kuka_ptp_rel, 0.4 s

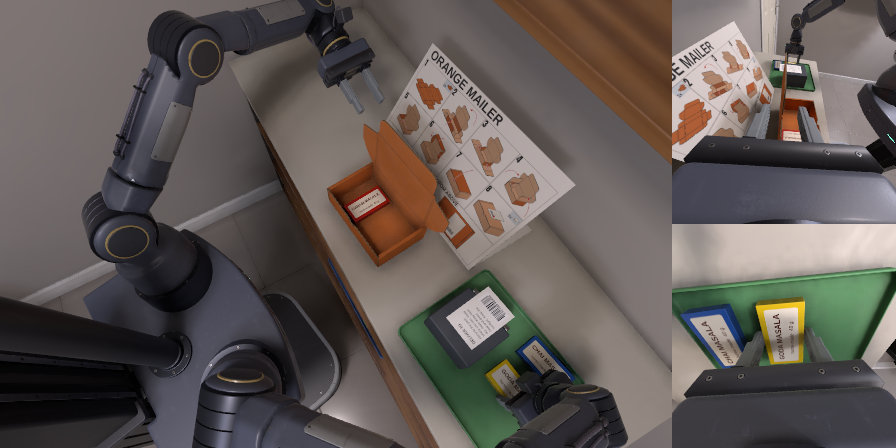R joints 43 44 10 75 -18 56 -111, 471 -485 21, 2 17 -98, -99 11 0, 57. L joints 1 54 -19 54 60 98 66, 598 120 250, -12 -93 -35, -99 11 4, 40. Torso joints 555. Base. Camera 231 -288 865, 21 35 -91, 78 -62 -6

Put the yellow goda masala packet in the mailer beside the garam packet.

R: PTP_REL {A1 -0.05, A2 0.06, A3 -0.05, A4 -0.11, A5 0.00, A6 0.21, A7 0.05}
R: GRIP(51.6)
